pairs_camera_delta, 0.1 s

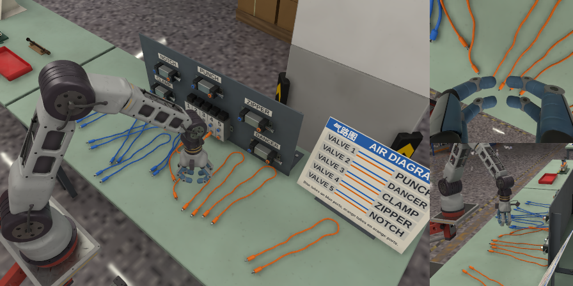R -70 127 1191, 1 72 69, 100 5 -7, 14, tips 19 -15 131, 18 15 130, -18 16 130, -18 -16 131. Base. Camera 1089, -2 -67 -74

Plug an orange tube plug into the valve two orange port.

position x=+4 y=+24 z=-27 rotation rx=-0.1 ry=+14.1 rz=+15.6 grip=+1 thumb thumb_x=+0 thumb_y=+0 thumb_z=+0 index index_x=+0 index_y=+0 index_z=+0 middle middle_x=+0 middle_y=+0 middle_z=+0 ring ring_x=+0 ring_y=+0 ring_z=+0 | base forward=+0 left=+0 turn_left=+0.0
